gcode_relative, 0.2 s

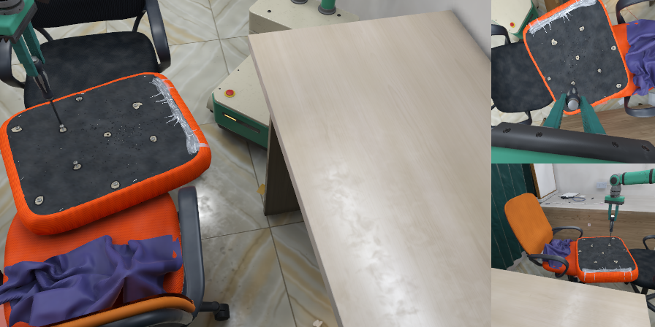R 798 -163 881, 0 0 -100, 89 45 0, 35. Camera 1284 775 1684, -51 -33 -79, -55 83 1

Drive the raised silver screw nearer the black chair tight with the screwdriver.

G91 G1 X0.0 Y0.0 Z-0.4 A0.0 B0.0 C24.4 S25.6
